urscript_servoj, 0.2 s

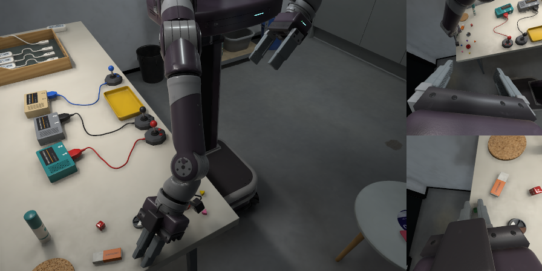R joints 25 104 -13 44 115 -33 -79, 581 -554 23, 18 -63 -76, -96 -28 1, 18. L joints -24 14 40 93 85 40 19, 412 -125 294, 8 -73 -68, -91 22 -34, 94. Torso joints 812. Camera 910 -610 644, -64 39 -66, 52 85 1
servoj([0.4348, 1.8092, -0.2207, 0.7630, 2.0111, -0.5825, -1.3702]) # right
rq_move(207) # right
servoj([-0.4214, 0.2514, 0.6895, 1.6273, 1.4880, 0.6946, 0.3357]) # left
rq_move(0) # left
set_torso([0.812])

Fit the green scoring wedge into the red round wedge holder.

servoj([0.4353, 1.8101, -0.2209, 0.7613, 2.0156, -0.5831, -1.3753]) # right
rq_move(213) # right
